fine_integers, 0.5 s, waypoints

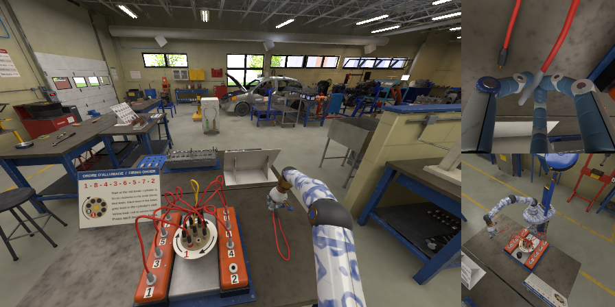R 683 108 99, 7 21 -97, -13 97 20, 6, tips 0 -15 145, 7 6 141, -4 6 141. Base. Camera 29 174 752, 86 22 -46, 25 -97 0
68252,10836,9857,-1901,30333,3221,561,0,-1545,14505,658,630,14141,-444,647,14095,0,0,0

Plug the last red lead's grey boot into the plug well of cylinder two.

66597,10866,16820,5619,30193,8446,574,0,594,13291,-1112,-681,12728,1242,-695,12708,3,-1,-1
